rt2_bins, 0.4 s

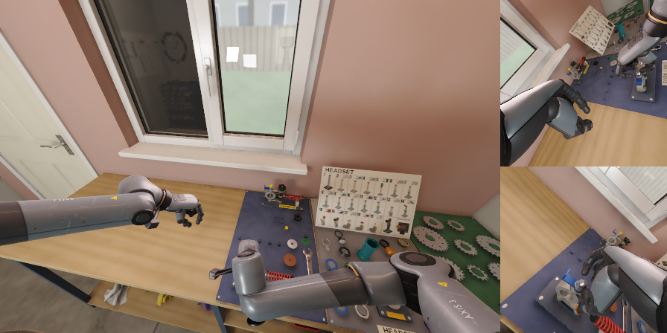R 415 68 112, 1 0 -100, 99 10 1, 11, tips 11 27 108, 26 65 109, 6 44 75, -13 41 66. L 468 263 232, 0 0 -100, -73 68 -1, 3, tips 17 -32 123, 25 -60 125, 6 -44 75, -13 -40 66. Base. Camera 137 8 729, 81 12 -58, 15 -99 0

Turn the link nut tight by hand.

0 111 130 128 128 128 128 229 130 128 128 128 128 128 128 128 128 128 128 128 128 129 128 128 128 128 245 128 128 128 128 128 128 128 128 128 128 128 128 128 128 129
